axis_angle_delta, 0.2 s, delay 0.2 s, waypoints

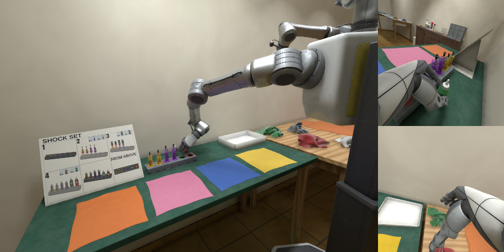R 561 31 498, 0 0 -100, 100 0 0, 104, tips 9 -10 133, 25 112 135, 7 113 135, -11 113 131. L 488 675 61, 19 74 -64, 97 -25 0, 14, tips 15 -29 134, 17 -70 135, 7 -48 69, -11 -45 61. Base. Camera -537 626 482, 97 -4 -25, -6 -100 -6

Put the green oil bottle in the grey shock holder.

right position: 0.0 0.0 0.0; rotation: 0.60 -0.76 0.27 0.1
left position: 0.0 -0.1 2.8; gripper: 0.0; thumb: 0.1 -1.0 -0.3; index: 0.1 1.0 -0.3; middle: 0.0 -0.1 -0.1; ring: -0.1 -0.1 -0.1
